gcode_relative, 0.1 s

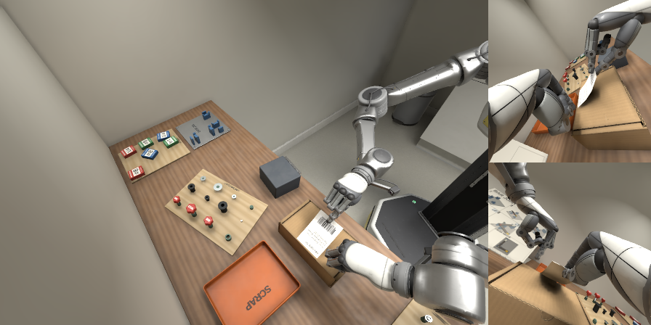R 802 125 144, 67 37 -65, 58 29 76, 0, tips 17 43 134, 18 54 135, 7 48 67, -11 46 60. L 829 227 122, 27 -26 -93, -67 64 -37, 0, tips 23 -48 86, 19 -52 134, 7 -47 81, -11 -44 72. Base. Camera 1051 384 748, -6 -65 -75, -98 18 -8

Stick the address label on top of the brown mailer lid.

T1 G91 G1 X-0.7 Y-0.3 Z-3.1 A-1.9 B3.2 C0.0 S0.5
T2 G91 G1 X1.6 Y-3.5 Z-0.7
